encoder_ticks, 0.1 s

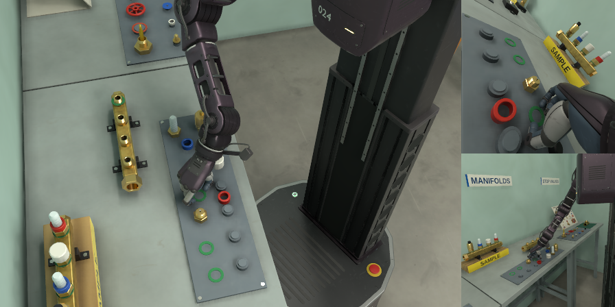R joints 29 37 -84 95 -5 -52 80, 392 -91 4, 0 0 -100, 98 17 0, 18, tips 14 18 91, 14 61 91, 5 37 62, -8 34 55, -18 33 50. Torso joints 850. Base. Camera 786 499 1123, -38 -46 -80, -77 63 0
2374,2468,1087,3129,1987,1458,2962,18,14,18,91,14,61,91,5,37,62,-8,34,55,-18,33,50,850,0,0,2048

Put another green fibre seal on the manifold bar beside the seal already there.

2373,2466,1085,3125,1989,1459,2961,14,14,20,90,14,57,91,5,37,62,-8,34,55,-17,33,50,850,0,0,2048
